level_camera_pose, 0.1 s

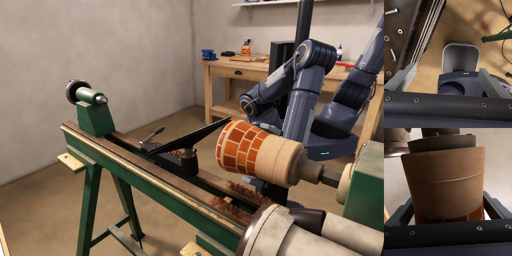R 129 279 462, -56 -56 -61, 37 -83 42, 110. L 663 180 685, 0 100 0, -100 0 -6, 110. Camera 1384, -2 42 91, 100 4 0
R532570366444444439537417542110 L666545421500600500400500494110

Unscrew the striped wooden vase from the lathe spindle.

R533570364435473429519404520110
